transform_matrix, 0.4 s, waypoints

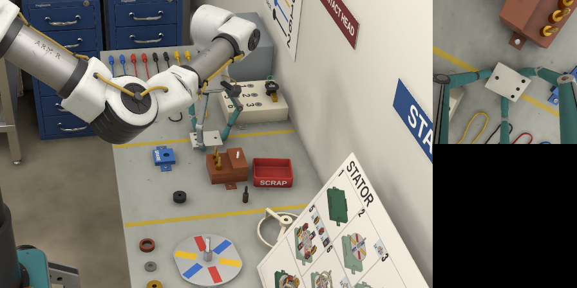R 553 -47 13, 0 0 -100, -100 8 0, 61, tips 0 -34 200, 33 19 200, -34 19 199. Base. Camera 165 -1340 1018, 24 76 -60, 96 -27 4
matrix: -0.082 -0.997 0.001 0.553 -0.997 0.082 -0.001 -0.047 0.001 -0.001 -1.000 0.013; gripper: 0.061; thumb: 0.000 -0.034 0.200; index: 0.033 0.019 0.200; middle: -0.034 0.019 0.199
base: 0.000 0.000 0.000

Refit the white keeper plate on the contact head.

matrix: -0.082 -0.997 0.002 0.555 -0.997 0.082 0.000 -0.055 0.000 -0.002 -1.000 0.064; gripper: 0.043; thumb: 0.000 -0.023 0.197; index: 0.015 0.009 0.195; middle: -0.015 0.009 0.195
